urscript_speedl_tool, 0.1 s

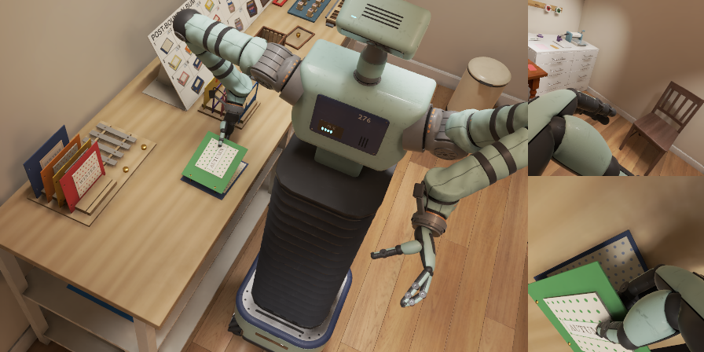R 1 1246 1157, -21 17 -96, 4 98 17, 1, tips 13 32 104, 20 46 105, 5 45 105. L 330 824 467, -81 44 -38, -46 -9 88, 81, tips 13 10 103, 18 -89 104, 3 -89 105. Base. Camera 1322, 9 76 64, 99 -11 0

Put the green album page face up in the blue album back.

speedl(in_tool([-0.003, 0.008, 0.001, -0.06, 0.00, 0.02]), a=5) # right
rq_move(255) # right
set_thumb([0.000, 0.000, 0.000]) # right
set_index([0.000, 0.000, 0.000]) # right
set_middle([0.000, 0.000, 0.000]) # right
speedl(in_tool([0.000, 0.000, 0.000, 0.00, 0.00, 0.00]), a=5) # left
rq_move(0) # left
set_thumb([0.000, 0.000, 0.000]) # left
set_index([0.000, 0.000, 0.000]) # left
set_middle([0.000, 0.000, 0.000]) # left
set_base([0.000, 0.000, 0.00])
